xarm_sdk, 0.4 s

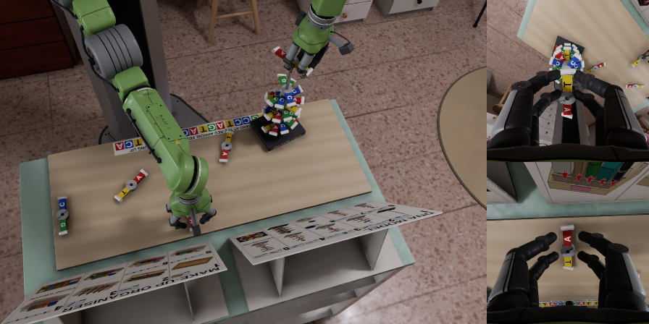R 570 -302 52, -4 2 -100, -52 -86 0, 32, tips 18 -24 147, 18 24 147, -18 24 147, -18 -24 147. L 562 80 316, -10 -1 -100, 7 -100 0, 18, tips 18 16 146, 18 -18 146, -18 -18 146, -18 17 146. Base. Camera 907 -552 1063, -30 40 -87, 73 69 6
right.set_servo_cartesian([570.1, -302.0, 51.9, 179.9, 2.7, -31.0])
right.set_gripper_position(217)
right.move_thumb(18.0, -24.2, 146.8)
right.move_index(18.4, 24.0, 147.0)
right.move_middle(-18.4, 23.8, 146.7)
right.move_ring(-18.4, -23.8, 147.0)
left.set_servo_cartesian([561.6, 80.4, 316.3, 179.9, 5.6, 3.9])
left.set_gripper_position(119)
left.move_thumb(17.7, 15.8, 146.3)
left.move_index(18.4, -17.9, 146.3)
left.move_middle(-18.4, -17.5, 146.0)
left.move_ring(-18.4, 16.7, 145.9)
base.move(0.0, 0.0, 0.0)

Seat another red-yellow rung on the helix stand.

right.set_servo_cartesian([570.5, -302.2, 52.3, 179.9, 2.6, -31.0])
right.set_gripper_position(216)
right.move_index(18.4, 23.9, 147.1)
right.move_middle(-18.4, 23.1, 146.6)
right.move_ring(-18.4, -23.5, 146.9)
left.set_servo_cartesian([561.9, 82.7, 302.7, 180.1, 5.2, 1.4])
left.set_gripper_position(18)
left.move_thumb(18.1, 1.3, 140.2)
left.move_index(18.4, 3.7, 137.1)
left.move_middle(-18.4, 2.8, 137.0)
left.move_ring(-18.4, -2.8, 137.1)
base.move(0.1, 0.2, 0.0)
